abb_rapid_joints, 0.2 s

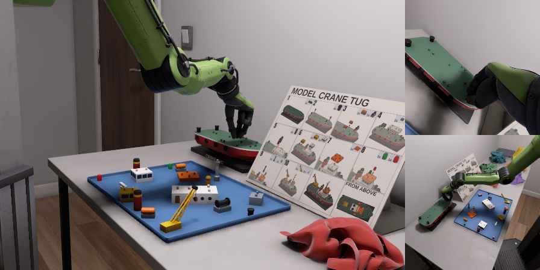R joints 22 16 69 -58 25, 602 -336 109, 0 0 -100, 89 -45 0, 5, tips 15 36 124, 23 57 126, 7 55 125, -10 43 56. Torso joints 870. Base. Camera -689 -659 397, 93 31 -22, 32 -95 2
MoveAbsJ [22.0,16.4,69.2,-57.8,25.2], vmax, fine, tool0;
g_MoveTo 5.1;
Set_thumb [15.0,35.9,124.1];
Set_index [23.3,57.1,125.6];
Set_middle [6.6,54.9,125.3];
Set_ring [-10.0,42.5,55.8];
Set_torso [870.5];
Set_base [0.0,0.0,0.0];

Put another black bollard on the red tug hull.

MoveAbsJ [21.8,16.4,69.4,-57.6,25.4], vmax, fine, tool0;
g_MoveTo 0.0;
Set_thumb [15.7,44.1,121.7];
Set_index [22.5,53.2,124.1];
Set_middle [6.3,50.4,123.3];
Set_ring [-10.0,42.1,56.5];
